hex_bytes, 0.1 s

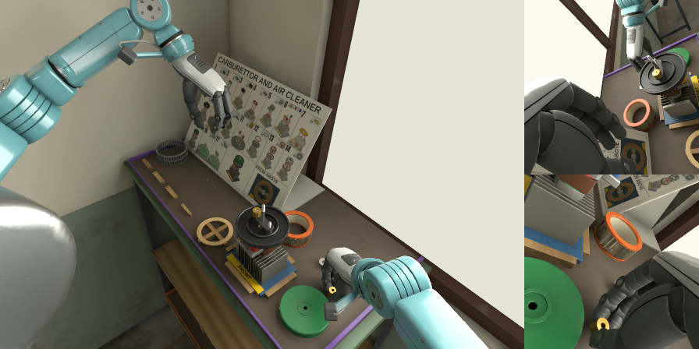R 164 587 356, -1 100 5, -16 -5 99, 6, tips 14 32 125, 25 54 125, 7 53 125. L -97 355 580, 0 100 0, -93 0 36, 20, tips 15 -29 124, 24 -64 125, 6 -64 125. Base. Camera 620, 2 64 77, 100 -4 0

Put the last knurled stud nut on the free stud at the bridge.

82781A6ED8067F3910FFF800800800800800800800800800800800800800800800C98800800800800800800800800800800800800
